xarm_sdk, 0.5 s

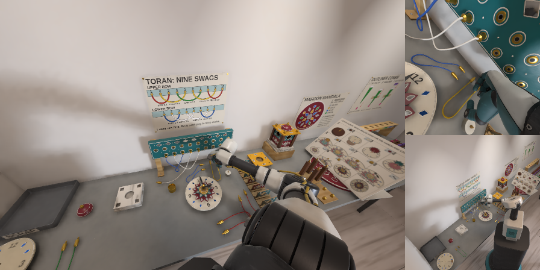R 406 -540 77, -11 -3 -99, 96 -28 -10, 13, tips 18 27 106, 17 67 108, 7 43 75, -10 40 66, -21 39 60. Base. Head -45 35. Camera 56 -69 717, 58 -58 -58, -71 -71 0
arm.set_servo_cartesian([406.1, -539.9, 77.1, -174.5, 3.1, 74.0])
arm.set_gripper_position(119)
arm.move_thumb(17.7, 26.9, 106.4)
arm.move_index(17.2, 67.2, 107.8)
arm.move_middle(6.6, 43.3, 74.7)
arm.move_ring(-9.7, 40.4, 66.0)
arm.move_little(-21.2, 39.4, 59.6)
base.move(0.0, 0.0, 0.0)
head.move(-44.9, 35.0)

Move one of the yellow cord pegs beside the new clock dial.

arm.set_servo_cartesian([423.1, -557.0, 43.9, -179.5, 13.0, 97.9])
arm.set_gripper_position(121)
arm.move_thumb(17.6, 26.8, 106.3)
arm.move_index(17.0, 67.0, 107.8)
arm.move_middle(6.6, 43.4, 74.8)
arm.move_little(-21.0, 39.4, 59.7)
base.move(0.0, 0.1, 0.0)
